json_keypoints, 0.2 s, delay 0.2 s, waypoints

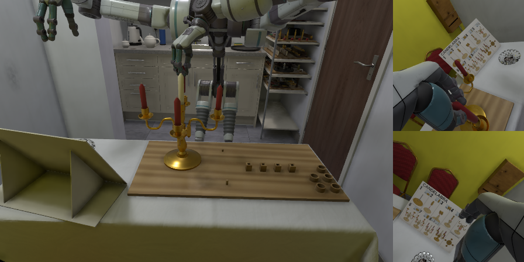R 605 -510 483, 0 0 -100, 100 0 0, 119, tips 21 -14 152, 30 130 154, 6 130 155. L 484 -104 345, 4 0 -100, -89 45 -3, 7, tips 22 -43 153, 34 -73 155, 9 -69 154. Base. Camera 1419 96 565, -88 -14 -46, -16 99 1
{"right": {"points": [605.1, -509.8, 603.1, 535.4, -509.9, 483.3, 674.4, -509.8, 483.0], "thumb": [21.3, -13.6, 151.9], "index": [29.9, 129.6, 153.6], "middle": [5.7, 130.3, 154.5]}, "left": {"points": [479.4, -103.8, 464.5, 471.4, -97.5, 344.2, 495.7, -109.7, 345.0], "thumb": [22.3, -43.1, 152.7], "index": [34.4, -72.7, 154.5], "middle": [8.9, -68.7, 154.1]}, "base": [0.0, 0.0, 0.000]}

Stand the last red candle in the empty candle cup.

{"right": {"points": [604.8, -508.9, 604.2, 535.3, -508.9, 484.2, 674.3, -508.9, 484.2], "index": [30.0, 129.5, 153.6], "middle": [5.7, 130.2, 154.5]}, "left": {"points": [476.7, -102.4, 454.2, 473.8, -96.2, 333.9, 491.7, -105.2, 334.7], "thumb": [21.7, -67.6, 143.6], "index": [31.2, -58.7, 149.4], "middle": [7.6, -57.8, 148.7]}, "base": [-0.2, 0.0, 0.000]}
